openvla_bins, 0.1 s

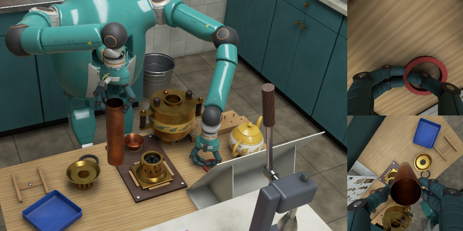R -175 -28 1333, -6 80 60, -95 -24 21, 46, tips 0 -31 145, 12 33 147, -12 31 146. L 116 190 1697, -7 80 60, 95 24 -20, 2, tips 0 11 129, 12 -8 130, -12 -7 130. Base. Camera 1163, 7 -80 -60

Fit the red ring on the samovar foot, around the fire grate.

128 128 128 128 128 128 63 128 128 128 128 128 128 128 128 128 128 125 126 128 128 128 1 128 128 128 128 128 128 128 128 128 128 128 128
